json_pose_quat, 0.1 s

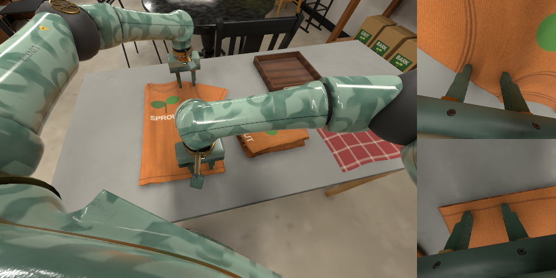R 336 117 14, 0 0 -100, -57 82 0, 44. L 647 321 14, 2 1 -100, -57 82 0, 44. Base. Camera 173 26 456, 50 21 -84, 39 -92 0
{"right": {"position": [0.336, 0.117, 0.014], "rotation": [0.002, -0.298, 0.954, 0.002], "gripper": 0.044}, "left": {"position": [0.647, 0.321, 0.014], "rotation": [0.008, -0.300, 0.954, 0.000], "gripper": 0.044}, "base": [0.000, 0.000, 0.000]}

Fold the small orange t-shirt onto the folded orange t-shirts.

{"right": {"position": [0.336, 0.117, 0.011], "rotation": [0.001, -0.299, 0.954, 0.002]}, "left": {"position": [0.647, 0.321, 0.010], "rotation": [0.006, -0.300, 0.954, -0.003]}}
